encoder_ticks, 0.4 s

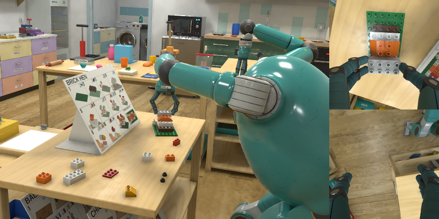R joints 129 145 -73 130 117 -107 -72, 248 -462 943, 0 1 -100, 0 100 1, 126, tips 0 -75 146, 12 74 147, -12 74 147. L joints 128 8 -76 51 -88 91 101, 524 -170 800, 0 0 -100, 86 50 0, 58, tips 0 37 145, 12 -38 146, -12 -37 146. Torso joints 313. Base. Camera -54 1261 1251, 36 -89 -28, -92 -39 5
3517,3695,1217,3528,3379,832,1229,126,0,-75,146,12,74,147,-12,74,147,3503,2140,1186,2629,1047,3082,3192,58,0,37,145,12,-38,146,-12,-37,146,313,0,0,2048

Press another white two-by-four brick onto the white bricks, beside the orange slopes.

3516,3694,1217,3528,3379,832,1229,126,0,-75,146,12,74,147,-12,74,147,3492,2143,1180,2639,1042,3073,3197,43,0,12,138,12,-18,142,-12,-16,142,313,0,0,2048
